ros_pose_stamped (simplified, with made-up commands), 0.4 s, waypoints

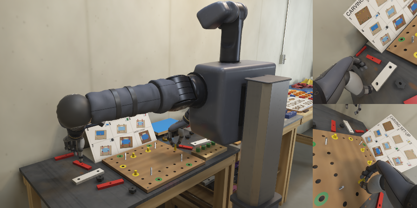R 388 -32 69, 0 0 -100, 73 69 0, 4, tips 15 37 124, 24 57 126, 6 56 125, -10 41 58, -22 41 52. L 468 441 101, 0 0 -100, -99 13 0, 51, tips 15 -14 124, 24 -80 125, 6 -80 125, -10 -40 66, -22 -39 59. Base. Camera -596 761 628, 80 -55 -26, -56 -83 0
right_pose: {position: {x: 0.3875, y: -0.0324, z: 0.0689}, orientation: {x: -0.396, y: -0.918, z: 0.000, w: 0.001}}
right_gripper: {position: 0.0038}
right_thumb: {thumb_x: 0.0154, thumb_y: 0.0375, thumb_z: 0.1243}
right_index: {index_x: 0.0243, index_y: 0.0566, index_z: 0.1255}
right_middle: {middle_x: 0.0065, middle_y: 0.0558, middle_z: 0.1252}
right_ring: {ring_x: -0.0104, ring_y: 0.0414, ring_z: 0.0578}
right_little: {little_x: -0.0218, little_y: 0.0411, little_z: 0.0523}
left_pose: {position: {x: 0.4683, y: 0.4413, z: 0.1006}, orientation: {x: 0.658, y: -0.753, z: 0.002, w: 0.000}}
left_gripper: {position: 0.0512}
left_thumb: {thumb_x: 0.0152, thumb_y: -0.0136, thumb_z: 0.1244}
left_index: {index_x: 0.0238, index_y: -0.0795, index_z: 0.1254}
left_middle: {middle_x: 0.0058, middle_y: -0.0800, middle_z: 0.1254}
left_ring: {ring_x: -0.0096, ring_y: -0.0398, ring_z: 0.0658}
left_little: {little_x: -0.0216, little_y: -0.0391, little_z: 0.0593}
base: {forward: 0.0000, left: 0.0000, turn_left: 0.000}

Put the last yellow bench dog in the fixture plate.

right_pose: {position: {x: 0.4188, y: 0.1157, z: 0.0689}, orientation: {x: -0.396, y: -0.918, z: -0.001, w: 0.000}}
right_gripper: {position: 0.0000}
right_thumb: {thumb_x: 0.0162, thumb_y: 0.0444, thumb_z: 0.1220}
right_index: {index_x: 0.0223, index_y: 0.0527, index_z: 0.1235}
right_middle: {middle_x: 0.0061, middle_y: 0.0523, middle_z: 0.1241}
right_ring: {ring_x: -0.0104, ring_y: 0.0424, ring_z: 0.0568}
right_little: {little_x: -0.0213, little_y: 0.0407, little_z: 0.0524}
left_pose: {position: {x: 0.4681, y: 0.4411, z: 0.1002}, orientation: {x: 0.658, y: -0.753, z: 0.002, w: 0.001}}
left_gripper: {position: 0.0513}
left_thumb: {thumb_x: 0.0152, thumb_y: -0.0132, thumb_z: 0.1244}
left_index: {index_x: 0.0238, index_y: -0.0797, index_z: 0.1254}
left_middle: {middle_x: 0.0058, middle_y: -0.0799, middle_z: 0.1253}
left_ring: {ring_x: -0.0097, ring_y: -0.0398, ring_z: 0.0656}
left_little: {little_x: -0.0215, little_y: -0.0393, little_z: 0.0597}
